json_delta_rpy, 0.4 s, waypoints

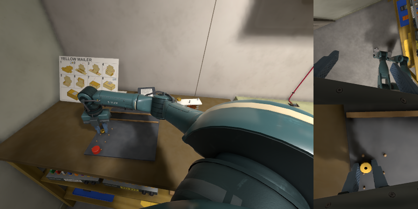R 570 -193 24, 0 0 -100, -66 -75 0, 25. L 402 421 359, 0 0 -100, 0 -100 0, 110. Base. Head -48 37. Camera 87 -65 501, 53 -59 -60, -74 -67 0

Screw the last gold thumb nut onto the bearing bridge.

{"right": {"position": {"x": 0.0, "y": -0.1, "z": 8.0}, "grip": 0.12}}
